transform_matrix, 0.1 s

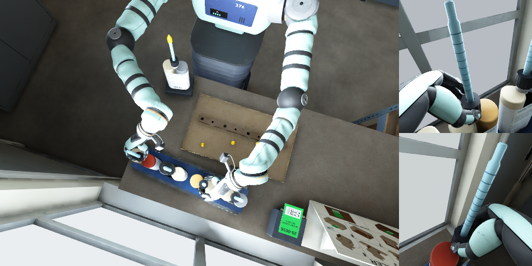R 703 -139 244, 43 20 -88, 43 -90 0, 24, tips 12 22 104, 18 58 105, 3 59 105. L 724 106 242, -7 -56 -82, -99 11 1, 24, tips 14 -20 105, 19 -57 105, 3 -56 105. Base. Camera 721 90 1061, -20 -7 -98, -31 95 0
right matrix: 0.795 0.427 0.430 0.703 0.376 -0.904 0.203 -0.139 0.476 0.000 -0.880 0.244; gripper: 0.024; thumb: 0.012 0.022 0.104; index: 0.018 0.058 0.105; middle: 0.003 0.059 0.105
left matrix: -0.086 -0.994 -0.068 0.724 -0.820 0.109 -0.561 0.106 0.565 0.007 -0.825 0.242; gripper: 0.024; thumb: 0.014 -0.020 0.105; index: 0.019 -0.057 0.105; middle: 0.003 -0.056 0.105
base: 0.000 0.000 0.000

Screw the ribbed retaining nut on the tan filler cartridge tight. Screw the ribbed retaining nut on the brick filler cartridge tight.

right matrix: 0.825 0.352 0.442 0.702 0.310 -0.936 0.168 -0.139 0.473 -0.002 -0.881 0.244; gripper: 0.009; thumb: 0.014 0.040 0.099; index: 0.017 0.046 0.102; middle: 0.003 0.051 0.103
left matrix: -0.151 -0.982 -0.111 0.723 -0.806 0.187 -0.561 0.105 0.572 0.005 -0.820 0.242; gripper: 0.009; thumb: 0.015 -0.040 0.098; index: 0.018 -0.043 0.101; middle: 0.004 -0.051 0.103
